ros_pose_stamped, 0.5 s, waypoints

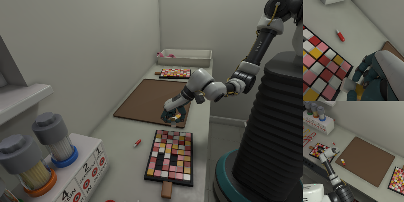R 533 -342 60, 3 2 -100, 67 -75 1, 8, tips 17 30 107, 19 62 108, 7 45 62, -10 43 56, -22 42 51. Base. Camera 958 9 526, -56 -64 -53, -72 69 -7
pose: {position: {x: 0.5334, y: -0.3419, z: 0.0601}, orientation: {x: -0.934, y: -0.357, z: -0.015, w: 0.003}}
gripper: {position: 0.0084}
thumb: {thumb_x: 0.0167, thumb_y: 0.0303, thumb_z: 0.1067}
index: {index_x: 0.0186, index_y: 0.0621, index_z: 0.1084}
middle: {middle_x: 0.0066, middle_y: 0.0452, middle_z: 0.0622}
ring: {ring_x: -0.0103, ring_y: 0.0427, ring_z: 0.0556}
little: {little_x: -0.0221, little_y: 0.0419, little_z: 0.0506}
base: {forward: 0.0000, left: 0.0000, turn_left: 0.000}

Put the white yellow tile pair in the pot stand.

pose: {position: {x: 0.5575, y: -0.2907, z: 0.0527}, orientation: {x: -0.929, y: -0.369, z: -0.018, w: 0.006}}
gripper: {position: 0.0000}
thumb: {thumb_x: 0.0167, thumb_y: 0.0352, thumb_z: 0.1037}
index: {index_x: 0.0190, index_y: 0.0545, index_z: 0.1050}
middle: {middle_x: 0.0067, middle_y: 0.0444, middle_z: 0.0627}
ring: {ring_x: -0.0104, ring_y: 0.0430, ring_z: 0.0553}
little: {little_x: -0.0217, little_y: 0.0419, little_z: 0.0505}
base: {forward: 0.0001, left: 0.0001, turn_left: 0.000}
